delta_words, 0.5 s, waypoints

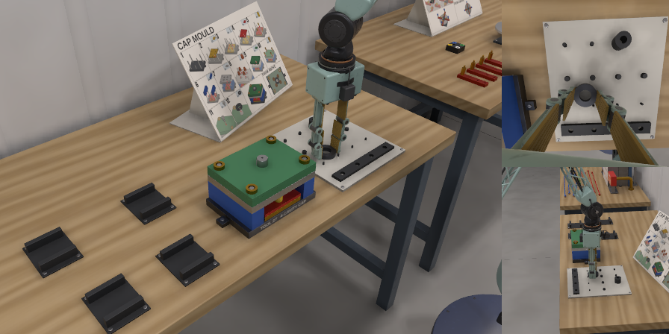R 209 754 1111, 0 100 0, 85 0 52, 51. Camera 780, 0 60 80, 100 0 0

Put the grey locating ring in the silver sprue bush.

R left 7 up 49 near 8 close 10
